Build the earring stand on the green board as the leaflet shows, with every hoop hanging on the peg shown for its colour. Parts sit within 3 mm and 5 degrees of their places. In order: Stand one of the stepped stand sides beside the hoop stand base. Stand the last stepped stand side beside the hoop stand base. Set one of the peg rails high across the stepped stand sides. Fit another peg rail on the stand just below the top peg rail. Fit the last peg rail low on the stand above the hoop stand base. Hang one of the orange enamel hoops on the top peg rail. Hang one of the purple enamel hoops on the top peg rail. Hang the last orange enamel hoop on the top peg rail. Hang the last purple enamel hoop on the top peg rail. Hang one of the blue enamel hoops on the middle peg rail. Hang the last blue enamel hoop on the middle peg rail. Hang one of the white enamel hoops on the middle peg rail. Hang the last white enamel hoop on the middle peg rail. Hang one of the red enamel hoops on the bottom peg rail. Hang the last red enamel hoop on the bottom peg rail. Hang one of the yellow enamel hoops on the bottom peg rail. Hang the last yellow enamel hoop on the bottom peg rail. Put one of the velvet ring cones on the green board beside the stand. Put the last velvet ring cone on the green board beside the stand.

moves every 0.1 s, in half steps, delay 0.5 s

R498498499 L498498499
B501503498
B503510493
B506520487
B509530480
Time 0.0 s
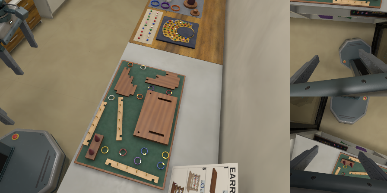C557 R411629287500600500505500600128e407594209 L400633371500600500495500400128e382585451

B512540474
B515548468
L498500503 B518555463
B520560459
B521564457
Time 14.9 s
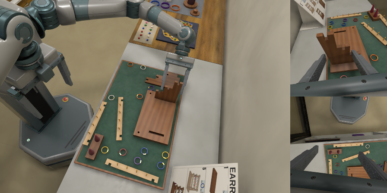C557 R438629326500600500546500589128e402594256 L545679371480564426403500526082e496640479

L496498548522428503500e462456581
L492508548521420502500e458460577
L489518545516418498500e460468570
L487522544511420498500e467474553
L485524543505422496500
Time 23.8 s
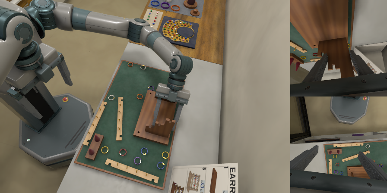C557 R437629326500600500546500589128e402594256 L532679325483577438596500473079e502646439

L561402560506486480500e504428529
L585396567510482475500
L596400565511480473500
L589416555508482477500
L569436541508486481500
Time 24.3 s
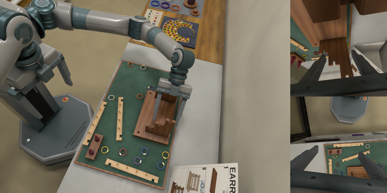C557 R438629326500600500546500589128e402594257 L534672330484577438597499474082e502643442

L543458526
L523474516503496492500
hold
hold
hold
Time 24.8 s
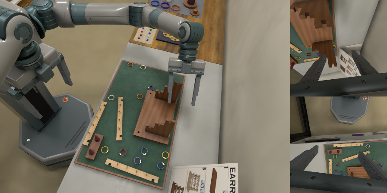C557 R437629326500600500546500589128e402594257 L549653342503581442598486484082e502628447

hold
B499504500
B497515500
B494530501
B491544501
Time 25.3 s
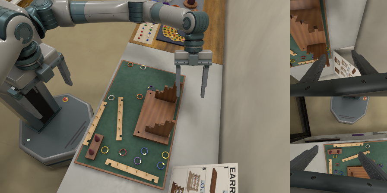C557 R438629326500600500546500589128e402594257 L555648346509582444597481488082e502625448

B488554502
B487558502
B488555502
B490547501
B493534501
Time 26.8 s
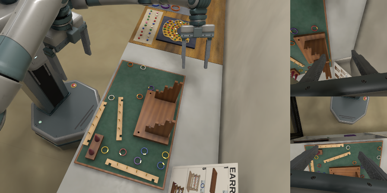C557 R448629363500600500545500589128e413594294 L565648383510582444597480488082e512625485

hold
hold
R499510494500504500460e488498492 L488484504
R500526486501512498460e471492483 L477468506
R503554473504526498460e447490467 L463450509
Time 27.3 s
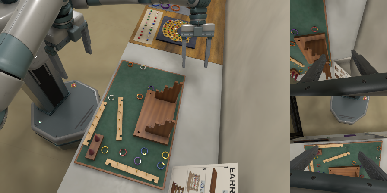C557 R448629364500600500545500589128e413594294 L566648384510582444597481488082e512625486

R504578462507540497460e442512456 L456442511
R508600452508554498460e445538449 L462450510
R510614446510564499484e452562446 L474466507
R514618444512572501500
R514616444513574502500
R510614446513576502500
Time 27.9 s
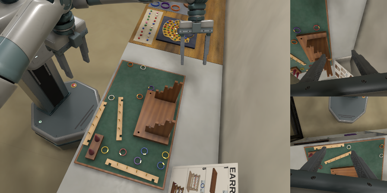C557 R449634361500600501553499585064e409593292 L562643385510582444597480488082e511623487

R509612448513576502500
R509612448512576503500
R510610449513576506500
R510606449514574507500
R511598452514570507500
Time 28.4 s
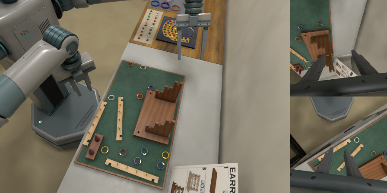C557 R452657350501600508585494552034e399603281 L559638386510582444597480488082e511620489

R508582460511558505500
R506562470508544506500
R503538481505530503500
R502520489 L498498503
R501508496500508500500
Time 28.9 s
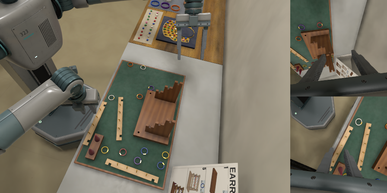C557 R454682339504598517600497496034e387622272 L558638386510582444597480488082e511620489

hold
hold
hold
hold
hold
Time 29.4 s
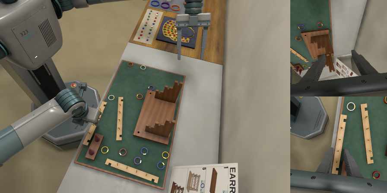C557 R455691335505598520597500474034e384627270 L558638386510582444597480488082e511620489

R496496502
hold
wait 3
R499508502
R499522502
R499536502
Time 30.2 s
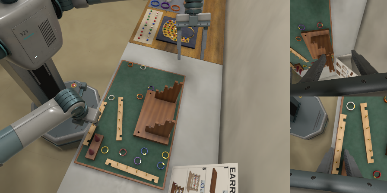C557 R455691335506598520596500474034e383627270 L558638386510582444597480488082e511620489

R499544502
R499544502
R499538502
R499528502
R499516502
hold
R499502502500500500466
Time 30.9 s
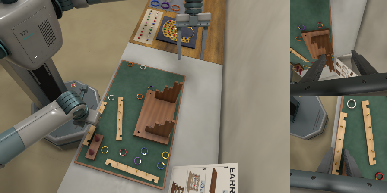C557 R455696335505598520596500474034e384630270 L558638386510582444597480488082e511620489

hold
hold
hold
R499496502
R499484502
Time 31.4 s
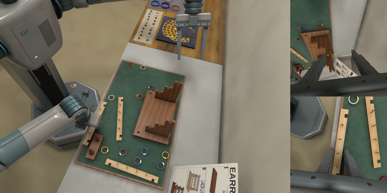C557 R455701335506598520596500474034e384633270 L558638386510582444597480488082e511620489

R499470502501500498500
R501458506512508493500
R507454512525516488500
R518450519544530481500
R531448526557540476500e416526482
R544446532567546475500
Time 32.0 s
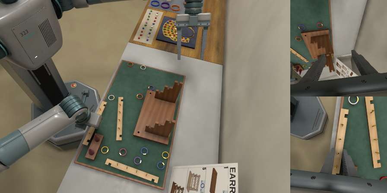C557 R455701335505598520596500474023e384633270 L558638386510582444597480488082e511620489

R553442533573548474500
R560440533576548476500
R565438529578550478500
R569438527578548480500
R571438526577548482500
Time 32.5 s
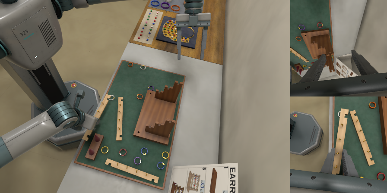C557 R459692338520589540591499458023e374634267 L558638386510582444597480488082e511620489

R574438526578546485500
R575438524579546486500
R578438521582546490500
R580440518582546493500
R584440515580546496500
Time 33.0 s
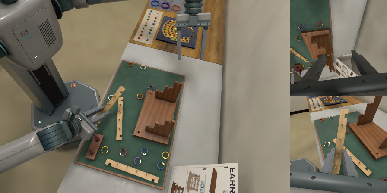C557 R473678345552550569571520432023e359646266 L558638386510582444597480488082e511620489

R588440516579546498500
R593440516579546500500
R598442515577546504500
R604444514575548507500e626532539
R608446512571550509500e641528549
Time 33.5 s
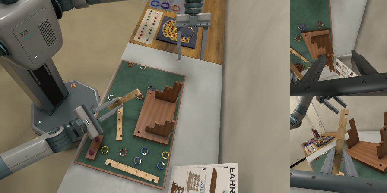C557 R487668349574512567552552433023e360657268 L558638386510582444597480488082e511620489

R613452511565554510500
R614458509562558512500
R615466505556564514500
R613472501550568515500
R604482495542572516500e681512646
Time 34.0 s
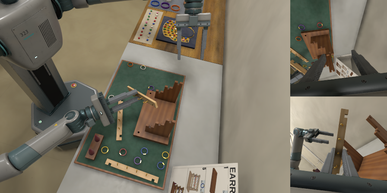C557 R507656352591485538532585458023e376666273 L558638386510582444597480488082e511620489

R592492492535572516500
R570502489524562514500
R548508489517548511500
R526510491508528506500
R512508493
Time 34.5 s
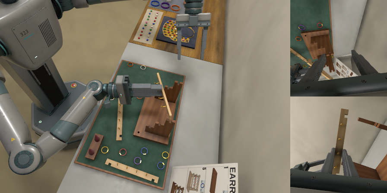C557 R531649353599488490511599487023e409672291 L558638386510582444597480488082e511620489

R503504495
hold
hold
hold
hold
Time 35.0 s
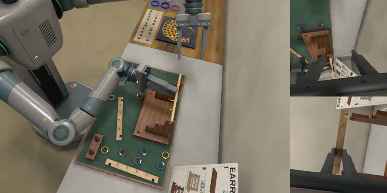C557 R543651351589500455500600500023e433673316 L559638387510582444597481488082e511620489

hold
hold
hold
R497496498
hold
hold
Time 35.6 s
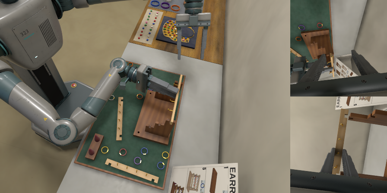C557 R544652351589500455500600500023e434674317 L559638386510582444597481488082e511620489

R496498499
R493500500
R493504500
R493508500
R496510499
R497512501
R498512499
R498512499
R497512501
R496512499
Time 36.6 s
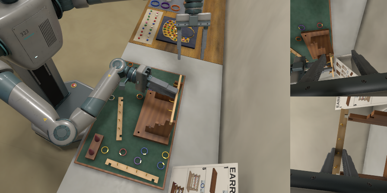C557 R543652351589500455500600500023e433674316 L559638386510582444597481488082e511620489

R496514499
R497514501
R497518501
R497516498
R497510498
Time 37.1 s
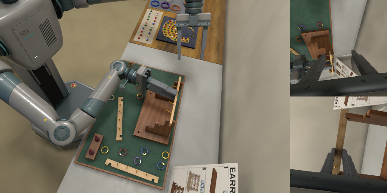C557 R544655351589500455500600500023e432676317 L559638386510582444597481488082e511620489

hold
hold
hold
R497498501500500500510
R494498501
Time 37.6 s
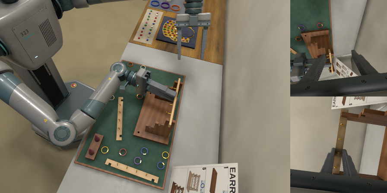C557 R544658351589500455500600500023e432678317 L559638386510582444597481488082e511620489

R484496506e501496498
R472496513
R454496522501500503500
R443500527504496508500
R435510521510490524500
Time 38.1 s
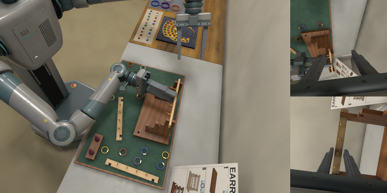C557 R543659351589500455500600500033e431678317 L558638386510582444597480488082e511620489

R431524514520482542500
R427536501526476558500e472474448
R420544497530470566500e468466440
R417550490532468570500
R414552488534466571500
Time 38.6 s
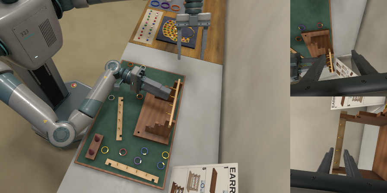C557 R536659354590503456498600501033e431679316 L559638386510582444597481488082e511620489

R411552486534466571500
R409550485536466572500
R409550482536466572500
R409550482537466571500
R407550481537466571500e468472462
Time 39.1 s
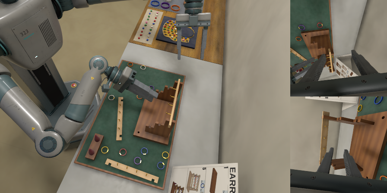C557 R522668354586546476456589514033e425675307 L558638386510582444597480488082e511620489

R406548482535464569500e471462461
R409546482535466567500e474452461
R415544484535468562500e479452467
R431536485530474552500e487460477
R447528489524480540500e495476489
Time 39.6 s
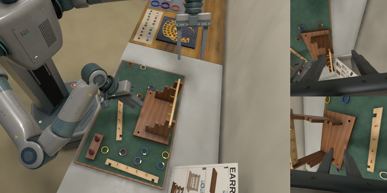C557 R504679350554584509416552515033e417669296 L558638386510582444597480488082e511620489

R466518494514488526500
R479510498507492514500
hold
hold
R497500501
